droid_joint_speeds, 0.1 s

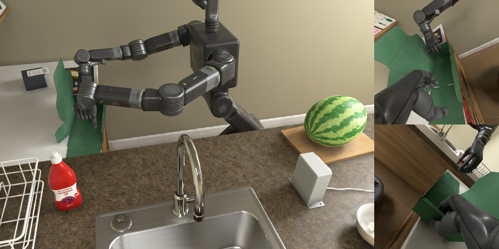R joints 74 10 -47 38 83 -85 -73, 614 -74 881, 0 0 -100, -4 100 0, 3, tips 17 37 124, 22 56 126, 4 54 125, -12 53 120, -27 51 109. L joints 90 39 -83 60 116 -70 -56, 607 221 957, 0 -1 -100, -31 95 -1, 61, tips 16 -9 124, 21 -84 125, 4 -85 125, -12 -85 121, -27 -87 109. Torso joints 271. Base. Camera 493 1383 1740, -21 -78 -59, -97 25 2

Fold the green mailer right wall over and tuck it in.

[-0.10, 0.26, 0.07, 0.26, 0.02, -0.08, 0.03, 1.00, 0.000, 0.000, 0.000, 0.000, 0.000, 0.000, 0.000, 0.000, 0.000, 0.000, 0.000, 0.000, 0.000, 0.000, 0.000, 0.00, 0.00, 0.00, 0.00, 0.00, 0.00, 0.00, 0.37, 0.000, 0.000, 0.000, 0.000, 0.000, 0.000, 0.000, 0.000, 0.000, 0.000, 0.000, 0.000, 0.000, 0.000, 0.000, 0.000, 0.000, 0.000, 0.00]
